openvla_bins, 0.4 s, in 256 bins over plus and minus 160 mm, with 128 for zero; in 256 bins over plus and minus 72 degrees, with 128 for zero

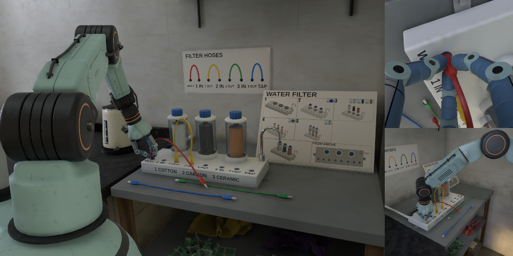R -161 102 1277, 37 85 38, 85 -47 23, 7, tips 0 -10 146, 10 6 146, -11 7 146. Base. Camera 495, -6 -96 -27

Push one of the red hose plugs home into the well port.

128 126 128 128 128 128 32 128 128 128 128 128 128 128 129 129 128 128 128
